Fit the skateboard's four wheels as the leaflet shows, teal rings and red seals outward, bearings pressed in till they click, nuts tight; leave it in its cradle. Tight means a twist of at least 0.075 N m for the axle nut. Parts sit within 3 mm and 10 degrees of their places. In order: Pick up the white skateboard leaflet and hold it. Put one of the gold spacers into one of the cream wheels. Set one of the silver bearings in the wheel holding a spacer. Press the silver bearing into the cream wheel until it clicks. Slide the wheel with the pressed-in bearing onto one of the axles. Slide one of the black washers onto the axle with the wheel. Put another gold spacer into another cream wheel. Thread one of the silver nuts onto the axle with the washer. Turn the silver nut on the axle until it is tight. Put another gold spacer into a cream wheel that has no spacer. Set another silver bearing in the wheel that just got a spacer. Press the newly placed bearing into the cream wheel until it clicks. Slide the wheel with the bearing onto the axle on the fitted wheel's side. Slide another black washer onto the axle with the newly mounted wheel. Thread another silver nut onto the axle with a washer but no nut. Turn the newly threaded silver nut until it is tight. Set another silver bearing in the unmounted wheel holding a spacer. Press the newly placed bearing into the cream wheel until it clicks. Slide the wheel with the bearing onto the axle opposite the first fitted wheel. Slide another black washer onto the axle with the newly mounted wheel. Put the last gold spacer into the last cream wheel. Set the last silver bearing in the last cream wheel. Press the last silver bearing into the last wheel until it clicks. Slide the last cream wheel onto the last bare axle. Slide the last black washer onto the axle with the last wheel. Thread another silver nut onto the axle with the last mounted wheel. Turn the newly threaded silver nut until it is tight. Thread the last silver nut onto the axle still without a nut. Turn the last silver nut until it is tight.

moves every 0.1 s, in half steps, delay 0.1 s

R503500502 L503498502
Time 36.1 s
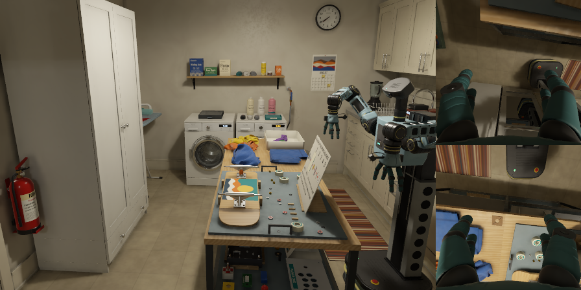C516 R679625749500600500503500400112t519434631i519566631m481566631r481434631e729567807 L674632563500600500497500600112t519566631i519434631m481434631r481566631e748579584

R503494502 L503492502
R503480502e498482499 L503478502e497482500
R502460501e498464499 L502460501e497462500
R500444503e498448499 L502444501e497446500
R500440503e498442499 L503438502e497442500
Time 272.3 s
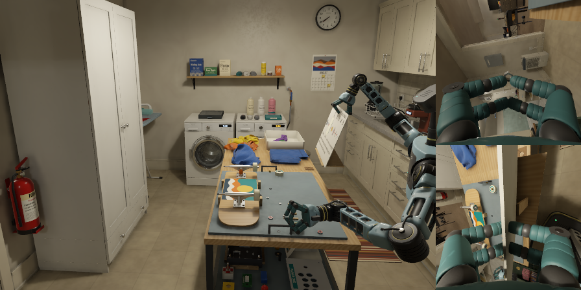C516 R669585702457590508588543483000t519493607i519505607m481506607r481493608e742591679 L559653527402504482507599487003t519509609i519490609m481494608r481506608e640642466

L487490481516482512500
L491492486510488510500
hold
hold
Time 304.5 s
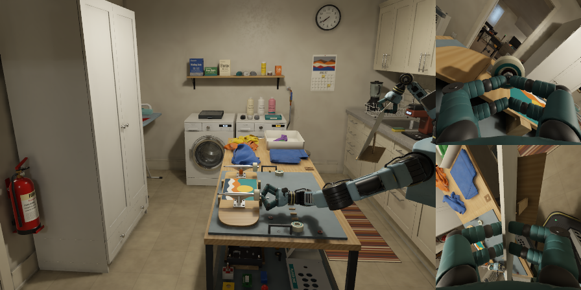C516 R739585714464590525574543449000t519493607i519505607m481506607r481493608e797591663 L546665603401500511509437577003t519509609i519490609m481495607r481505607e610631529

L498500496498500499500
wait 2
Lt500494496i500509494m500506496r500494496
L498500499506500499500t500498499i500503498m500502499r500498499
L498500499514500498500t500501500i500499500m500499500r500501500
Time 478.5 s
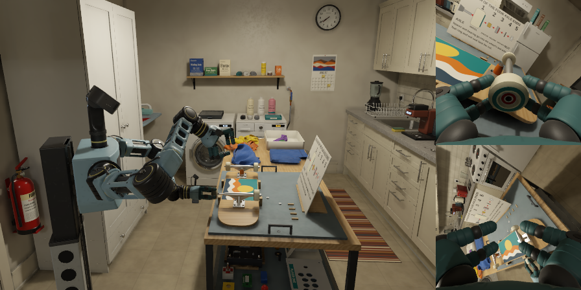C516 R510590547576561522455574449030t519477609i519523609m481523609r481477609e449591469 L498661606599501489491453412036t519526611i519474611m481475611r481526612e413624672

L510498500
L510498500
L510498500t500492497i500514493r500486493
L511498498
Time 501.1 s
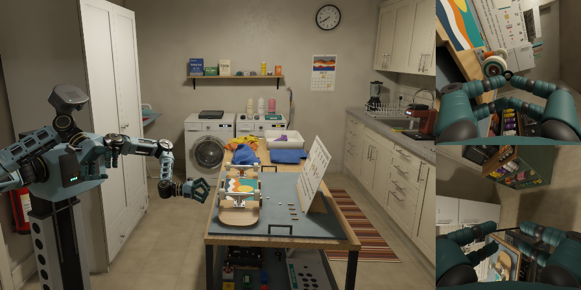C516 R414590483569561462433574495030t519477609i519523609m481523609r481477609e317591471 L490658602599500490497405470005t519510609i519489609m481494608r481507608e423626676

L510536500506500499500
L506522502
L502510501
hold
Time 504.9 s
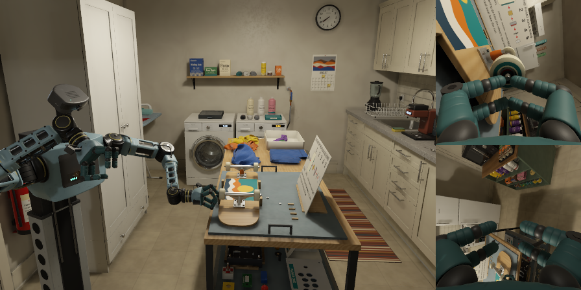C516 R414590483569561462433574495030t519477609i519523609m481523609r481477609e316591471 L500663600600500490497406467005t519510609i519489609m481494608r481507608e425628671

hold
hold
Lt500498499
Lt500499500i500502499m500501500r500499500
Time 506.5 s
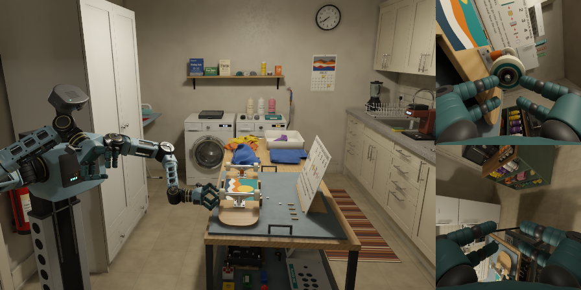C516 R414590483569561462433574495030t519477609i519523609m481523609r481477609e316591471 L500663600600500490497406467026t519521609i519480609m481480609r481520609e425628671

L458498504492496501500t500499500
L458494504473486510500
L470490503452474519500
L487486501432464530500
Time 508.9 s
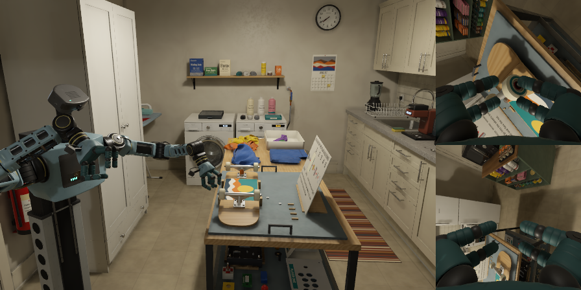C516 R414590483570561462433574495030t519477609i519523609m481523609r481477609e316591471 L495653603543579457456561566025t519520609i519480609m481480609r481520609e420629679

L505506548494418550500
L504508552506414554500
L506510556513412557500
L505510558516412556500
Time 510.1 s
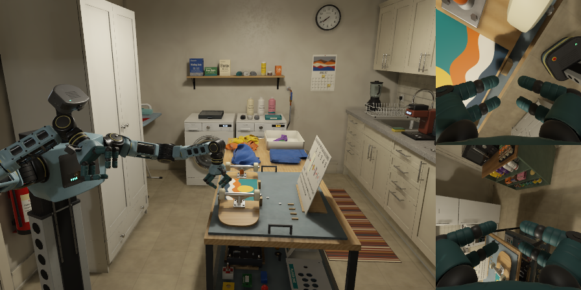C516 R414590483569561462433574495030t519477609i519523609m481523609r481477609e316591471 L497667633500600499408500461025t519520609i519480609m481480609r481520609e428628664

hold
hold
hold
hold
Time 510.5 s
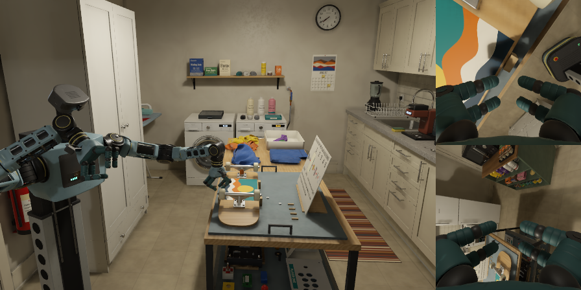C516 R414590483569561462433574495030t519477609i519523609m481523609r481477609e316591471 L497669635500600500409500459025t519520609i519480609m481480609r481520609e427629665

hold
B502501500
B507503500
B516506500
B525510500
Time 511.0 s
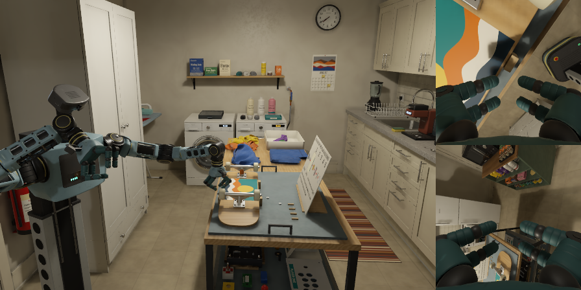C516 R415589483570561462433574495030t519477609i519523609m481523609r481477609e318591471 L498669635501600500409501460025t519520609i519480609m481480609r481520609e429629665

B534514500
B541517500
B547519500
B552521500
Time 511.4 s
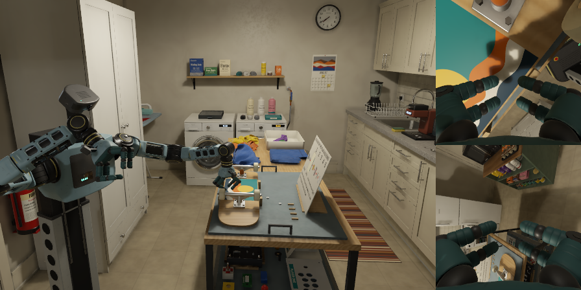C516 R429590481570561462433574495030t519477609i519523609m481523609r481477609e332591470 L512669633501600500409500460025t519520609i519480609m481480609r481520609e442628663

B556522501
B558523501
B558523500
B557523500
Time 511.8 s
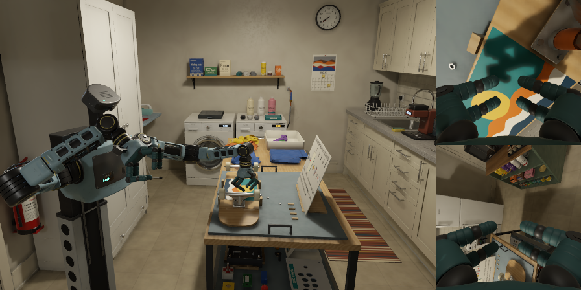C516 R457590478569561462433574495030t519477609i519523609m481523609r481477609e362591466 L539669630500600500409500459025t519520609i519480609m481480609r481520609e473629660

B554522500
B550520500
B544518500
L493496500500500500500 B537515500
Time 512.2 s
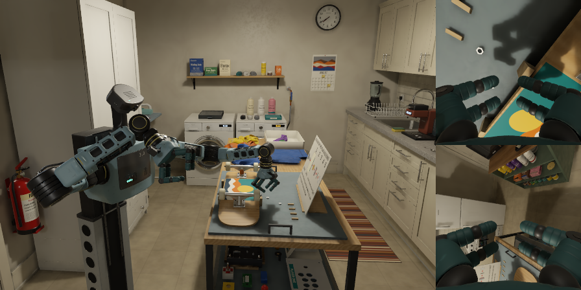C516 R480590476569561462432574495030t519477609i519523609m481523609r481477609e384591463 L563669628500600500409500459025t519520609i519480609m481480609r481520609e495629658

B530512500
L493496500 B522508500
B512505500
hold
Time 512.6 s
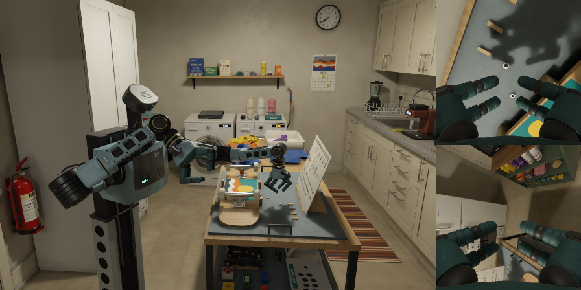C516 R492590474569561462432574495030t519477609i519523609m481523609r481477609e394591462 L575669626500600500409500459025t519520609i519480609m481480609r481520609e505629657

hold
hold
hold
hold
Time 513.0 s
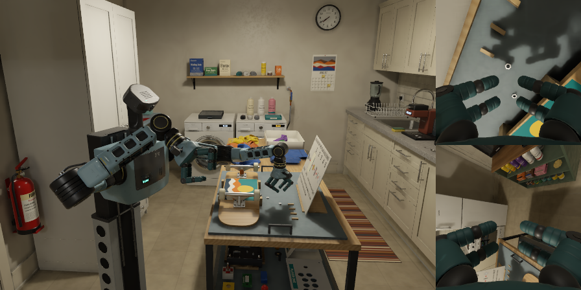C516 R491589475570561462433574495030t519477609i519523609m481523609r481477609e394591462 L574669627500600500409500459025t519520609i519480609m481480609r481520609e505629656

hold
hold
hold
hold
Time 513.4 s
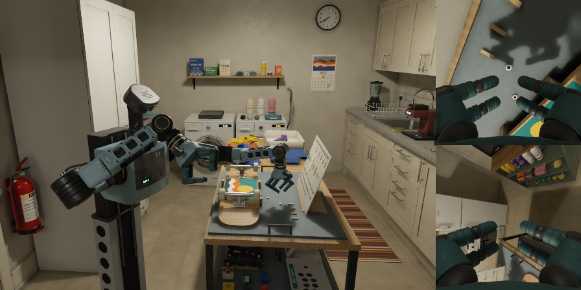C516 R492590474569561462433574495030t519477609i519523609m481523609r481477609e394591462 L575669626500600500409500459025t519520609i519480609m481480609r481520609e505629656

hold
hold
L498514503
L495528506
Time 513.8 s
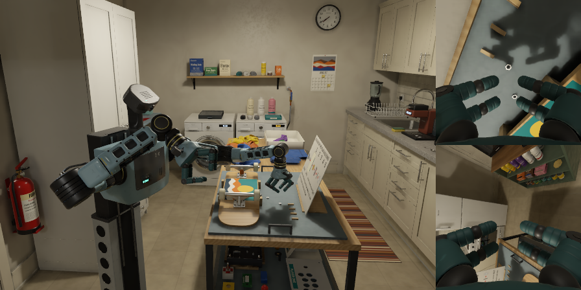C516 R492590474569561462433574495030t519477609i519523609m481523609r481477609e394591462 L575669626500600500409500459025t519520609i519480609m481480609r481520609e505629656

L495538511
L496538509500498500500
L497526508
hold
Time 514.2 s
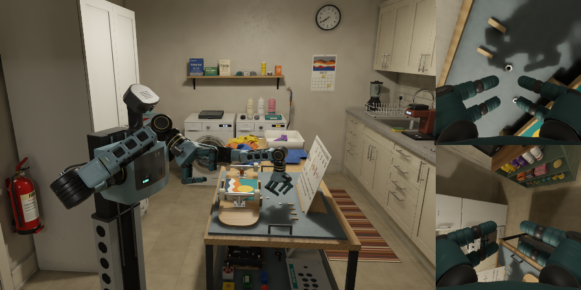C516 R492590474570561462433574495030t519477609i519523609m481523609r481477609e394591462 L574675628500600500409500459025t519520609i519480609m481480609r481520609e504631657

hold
hold
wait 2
L496502499500496500500t500495500i500505500m500504500r500495500
L494506498500488500500t500498499i500503499m500503499r500497499
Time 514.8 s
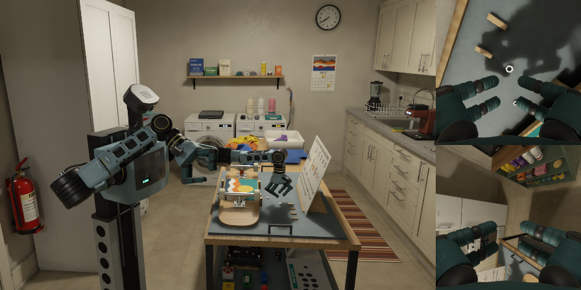C516 R492590474570561462433574495030t519477609i519523609m481523609r481477609e394591462 L574676628500600500409500459024t519520609i519480609m481480609r481520609e504631657

L494510498500480500500t500496500i500504500m500504500r500496500
L492514497500472500500t500498499i500503499m500502499r500498499
L491520496500466500500t500500501i500501500m500500501r500500501
L490522497500462500500t500499499i500503499m500503499r500497499
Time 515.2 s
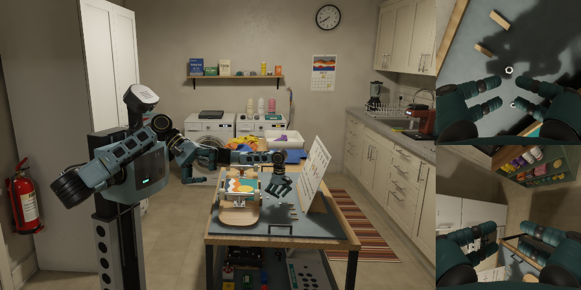C516 R492590474570561462433574495030t519477609i519523609m481523609r481477609e394591462 L574678628500600500414500448016t519516609i519484609m481484608r481516609e503632657

L490522497500462500500t500500501i500500501m500501500r500499500
L491522499500466500500t500499500m500501500
L492524497500476500500i500499501
L494528498500486500500
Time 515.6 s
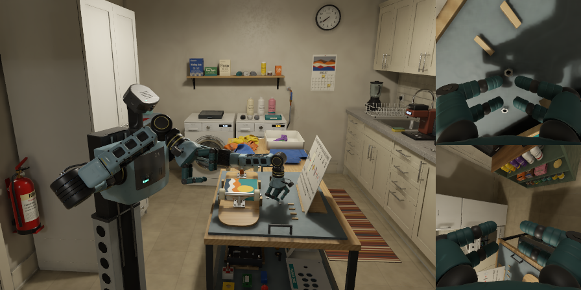C516 R492590474570561462433574495030t519477609i519523609m481523609r481477609e394591462 L572682627500600500427500432015t519516609i519485609m481485608r481515609e502635658

L496522499
L497512500
hold
hold
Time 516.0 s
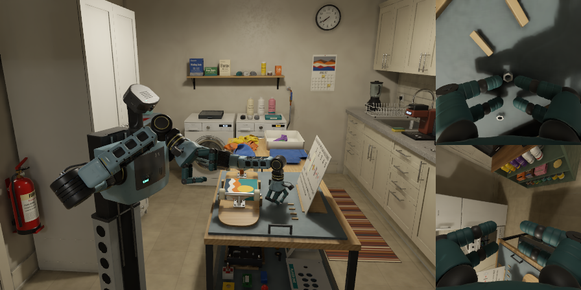C516 R492590474569561462433574495030t519477609i519523609m481523609r481477609e394591462 L572686627500600500430500429015t519515609i519484609m481485609r481515609e502636657

hold
L499500502501498498500t500495500i500505500m500505501r500496501
hold
Lt500495500i500505499m500505500r500495500
Lt500495500i500505500m500505500r500495500
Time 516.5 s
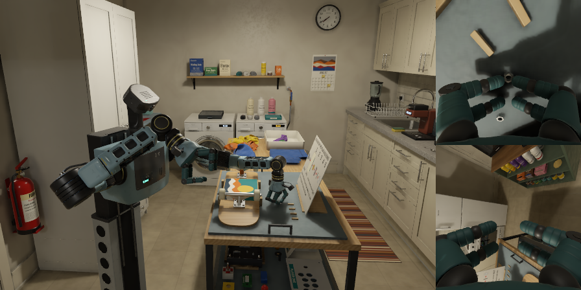C516 R492590474570561462433574495030t519477609i519523609m481523609r481477609e394591462 L572686627500600500430500428007t519511609i519488610m481489609r481512609e502636657

L497498500t500501500i500500499m500505500r500495500
Lt500501500m500505500r500495500
Lt500500499i500501500m500502500r500497500
Lt500496498i500504498m500502497r500498497
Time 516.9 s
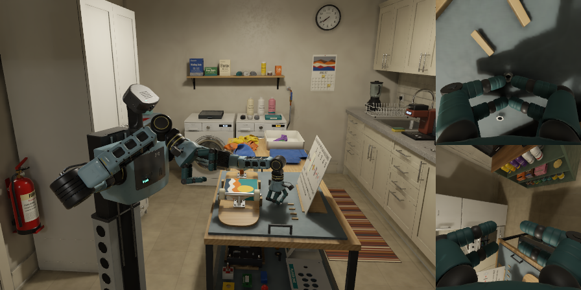C516 R492590474570561462433574495030t519477609i519523609m481523609r481477609e394591462 L572686627500600500430500428006t519511609i519489609m481493610r481507610e502636657

Li500505498m500503497r500498497
L497498500
Li500505498m500503498r500497498
Lt500496498i500506496m500503497
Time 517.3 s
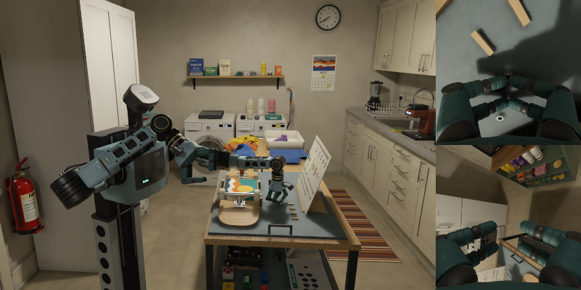C516 R492590474570561462433574495030t519477609i519523609m481523609r481477609e394591462 L572686627500600500430500428004t519509609i519490609m481494608r481507608e502636657

L497498500m500504497r500496497
Li500507496
L497496500t500495497i500508495m500505496r500495496
hold
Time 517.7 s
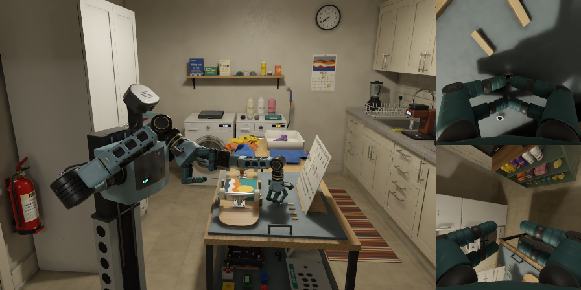C516 R492590474570561462433574495030t519477609i519523609m481523609r481477609e394591462 L572685627500600500430500428003t519509609i519490609m481494608r481506607e502636657

hold
L497494500
L498478499500500497500
L500460497499500492500
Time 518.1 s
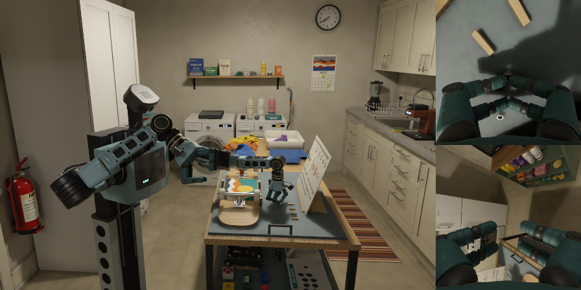C516 R492590474570561462433574495030t519477609i519523609m481523609r481477609e394591462 L572685627500600500430500428003t519509609i519490609m481495607r481506607e502636658

L502450494498500482500
L501448491497500470500
L502448487496500460500
L503446482496502455500
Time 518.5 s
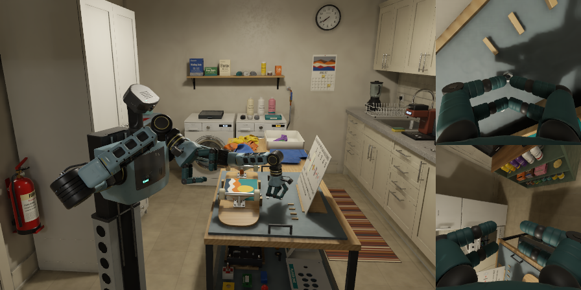C516 R492590474570561462433574495030t519477609i519523609m481523609r481477609e394591462 L573678626511599499431508428003t519509609i519490609m481495607r481506607e500635661

L503446482498502452500e471486553
L504446481496502450500i500509493m500505496r500494496
L504448484496502450500
L506448482495502452500
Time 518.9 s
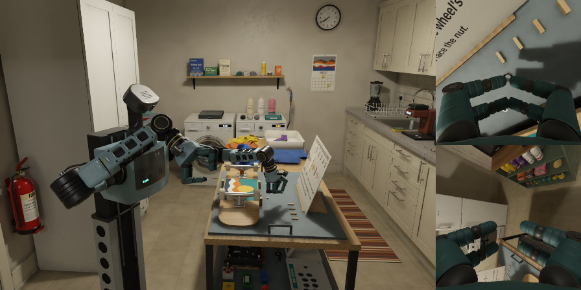C516 R492590474570561462433574495030t519477609i519523609m481523609r481477609e394591462 L575669623538593498435525428003t519509609i519490609m481495607r481506607e496633670

L506446482495502452500
L504446481496502450500
L498448479496502450500
L493450475496502450500
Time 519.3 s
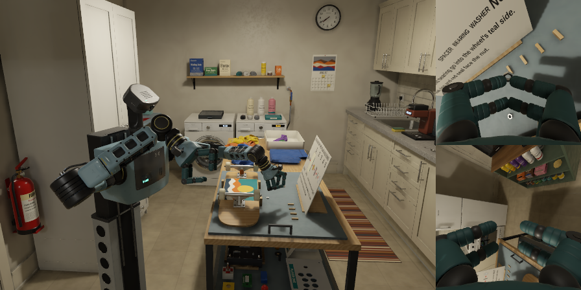C516 R492590474570561462433574495030t519477609i519523609m481523609r481477609e394591462 L577659620565576495445542428003t519509609i519490609m481495607r481506607e490629679

L481452469496502450500
L471454465496502450500
L462456460496502450500
L460456459496504450500
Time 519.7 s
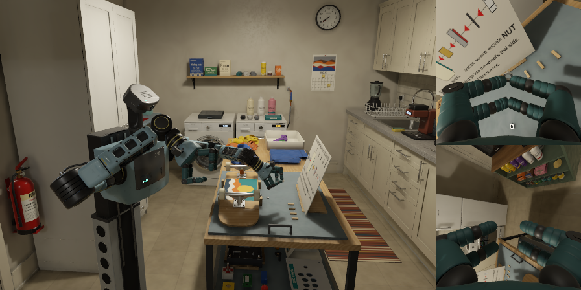C516 R492590474569561462433574495030t519477609i519523609m481523609r481477609e394591462 L573651615583555494458555428003t519509609i519490609m481495607r481506607e487627683

L459456458496504450500
L459456458496502450500
L459456458496502450500e494532491
L460458459496500450500e498538486
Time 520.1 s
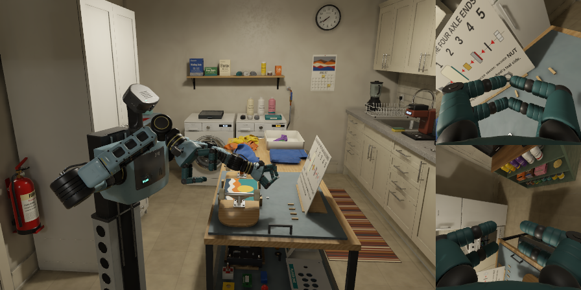C516 R492590474569561462433574495030t519477609i519523609m481523609r481477609e394591462 L567643608595531491473563427003t519509609i519490609m481495607r481506607e485630683

L464460464497500453500e497540483
L467464467496500458500
L474470474497500466500
L480478480499502474500
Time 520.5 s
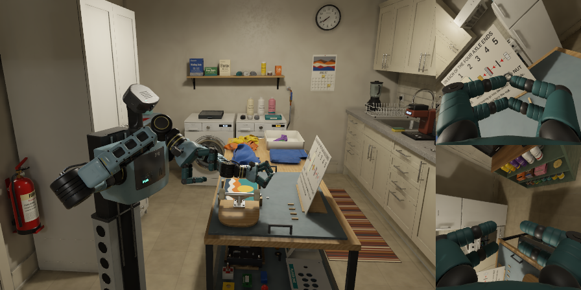C516 R492590474569561462433574495030t519477609i519523609m481523609r481477609e394591462 L562637602599507490488566425003t519509609i519490609m481495607r481506607e485636680

hold
L494494495500500493500
hold
L497498500
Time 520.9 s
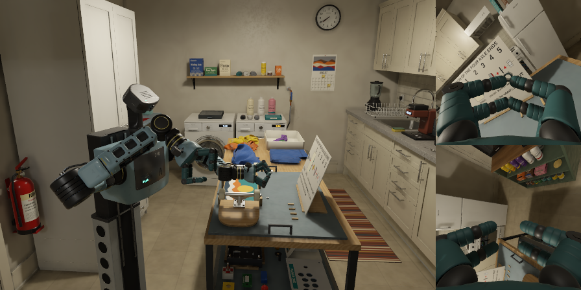C516 R492590474570561462433574495030t519477609i519523609m481523609r481477609e394591462 L561635600599501490492566425003t519509609i519490609m481495607r481506607e484638679

hold
hold
B498499500
B490496500
B480492500
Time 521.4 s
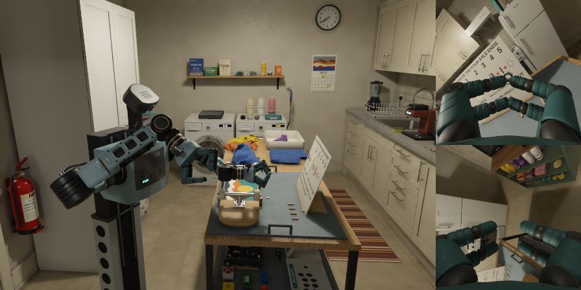C516 R492590474569561462432574495030t519477609i519523609m481523609r481477609e393591462 L560635600600501490492566425003t519509609i519490609m481495607r481506607e483638679

B469488500
B459484500
B450480501
B443478501
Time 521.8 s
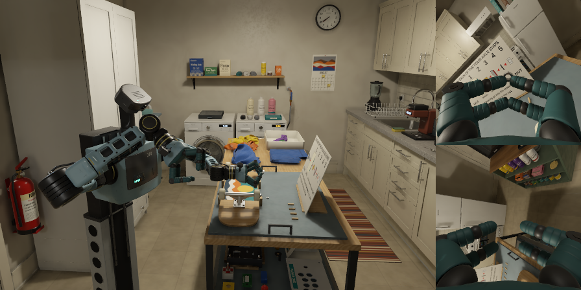C516 R477590476569561462433574495030t519477609i519523609m481523609r481477609e376591464 L546635602600501490492566425003t519509609i519490609m481495607r481506607e466638682

B439476500
B436475500
B435474500
B435475501
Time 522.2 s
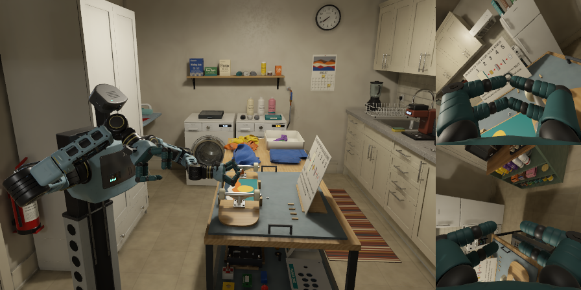C516 R450590480570561462433574495030t519477609i519523609m481523609r481477609e349591468 L518635606600501490492566425003t519509609i519490609m481495607r481506607e438638685

B439476500
B444478500
B451481500
B459484501
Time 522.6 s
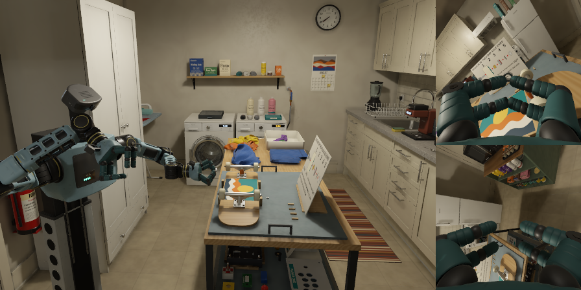C516 R423590483570561462433574495030t519477609i519523609m481523609r481477609e324591471 L492635609600500490493566425003t519509609i519490609m481495607r481506607e413638688

B469488501
B480492500
B491497500
L504504501500500500500
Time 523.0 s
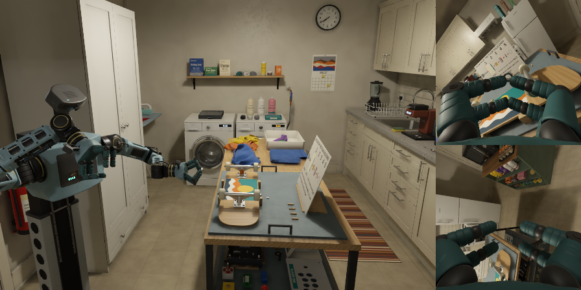C516 R411589484570561462433574495030t519477609i519523609m481523609r481477609e314591472 L479634611600500490493566425003t519509609i519490609m481495607r481506607e403638689

hold
hold
hold
hold
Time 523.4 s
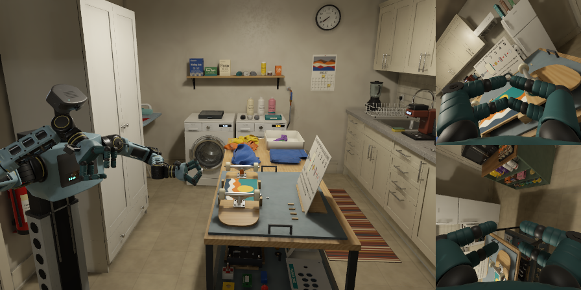C516 R413590484570561462432574495030t519477609i519523609m481523609r481477609e314591472 L481636611600501490493566425003t519509609i519490609m481495607r481506607e403638689

hold
hold
hold
L504514501
